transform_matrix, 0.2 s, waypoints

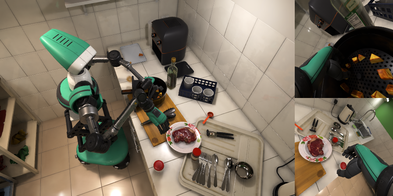R 391 -532 262, -1 0 -100, 55 -84 0, 54, tips 15 12 124, 21 81 126, 4 81 126, -12 82 122, -27 84 109. L 511 -85 69, -4 24 -97, -62 -77 -17, 32, tips 15 -14 124, 15 -79 125, 7 -43 74, -10 -40 66, -21 -39 59. Base. Camera 171 -998 1123, 20 60 -77, 93 -36 -4
right matrix: 0.837 0.548 -0.007 0.391 0.548 -0.837 0.001 -0.532 -0.005 -0.005 -1.000 0.262; gripper: 0.054; thumb: 0.015 0.012 0.124; index: 0.021 0.081 0.126; middle: 0.004 0.081 0.126; ring: -0.012 0.082 0.122; little: -0.027 0.084 0.109
left matrix: 0.782 -0.622 -0.037 0.511 -0.597 -0.765 0.240 -0.085 -0.177 -0.165 -0.970 0.069; gripper: 0.032; thumb: 0.015 -0.014 0.124; index: 0.015 -0.079 0.125; middle: 0.007 -0.043 0.074; ring: -0.010 -0.040 0.066; little: -0.021 -0.039 0.059
base: 0.000 0.000 0.000

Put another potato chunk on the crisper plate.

right matrix: 0.837 0.548 -0.007 0.391 0.548 -0.837 0.001 -0.532 -0.005 -0.005 -1.000 0.263
left matrix: 0.782 -0.622 -0.036 0.511 -0.597 -0.765 0.240 -0.084 -0.177 -0.166 -0.970 0.110; thumb: 0.014 -0.014 0.124
